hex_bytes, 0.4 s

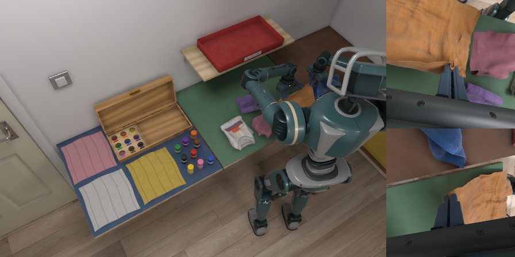R 730 1438 1250, 0 100 0, 51 0 -86, 2. L 551 1437 1138, 9 98 -18, -86 -1 -50, 2. Base. Camera 1570, 2 84 54, 100 -2 0

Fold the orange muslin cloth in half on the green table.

80C619807800800800FFC62A7F97A97FF763800F3C800800800
